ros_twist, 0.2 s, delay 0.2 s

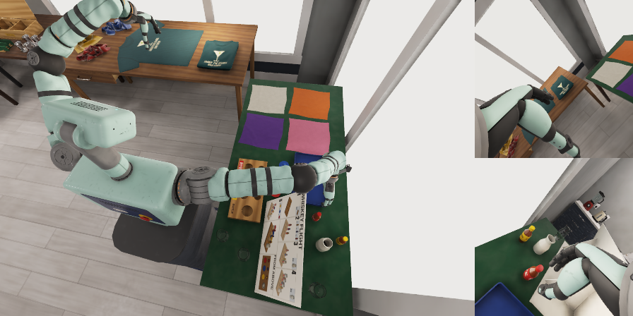R 210 -693 172, 0 0 -100, -100 -8 0, 36, tips 12 15 105, 17 64 105, 3 64 105. L 507 91 661, 0 0 -100, -100 0 0, 81, tips 13 10 103, 18 -89 104, 3 -90 105. Base. Camera -173 -442 1129, 46 17 -87, 24 -97 -6

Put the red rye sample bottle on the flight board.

right_twist: {linear: {x: -0.083, y: -0.006, z: -0.062}, angular: {x: 0.00, y: 0.00, z: 0.00}}
right_gripper: {position: 0.037}
right_thumb: {thumb_x: 0.000, thumb_y: 0.000, thumb_z: 0.000}
right_index: {index_x: 0.000, index_y: 0.000, index_z: 0.000}
right_middle: {middle_x: 0.000, middle_y: 0.000, middle_z: 0.000}
left_twist: {linear: {x: 0.000, y: 0.000, z: 0.000}, angular: {x: 0.00, y: 0.00, z: 0.00}}
left_gripper: {position: 0.081}
left_thumb: {thumb_x: 0.000, thumb_y: 0.000, thumb_z: 0.000}
left_index: {index_x: 0.000, index_y: 0.000, index_z: 0.000}
left_middle: {middle_x: 0.000, middle_y: 0.000, middle_z: 0.000}
cmd_vel: {linear: {x: 0.000, y: 0.000}, angular: {z: 0.00}}
